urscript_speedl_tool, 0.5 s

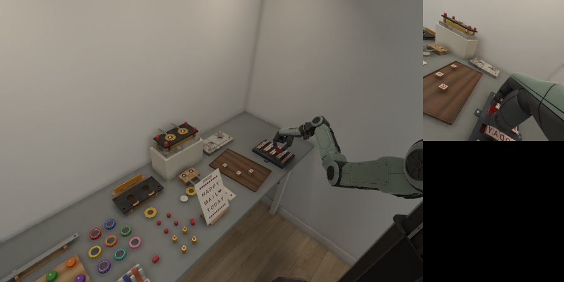R 429 817 1003, -21 98 -7, -73 -11 67, 8, tips 19 38 149, 21 76 150, 8 54 76, -14 52 67. Base. Camera 931, 3 62 79, 100 -5 0

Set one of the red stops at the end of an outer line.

speedl(in_tool([-0.030, -0.028, 0.080, -0.01, 0.03, 0.07]), a=5)
rq_move(255)
set_thumb([0.002, -0.002, 0.000])
set_index([0.000, 0.000, 0.000])
set_middle([0.000, 0.000, 0.000])
set_ring([0.000, 0.000, 0.000])
set_base([0.000, 0.000, 0.000])
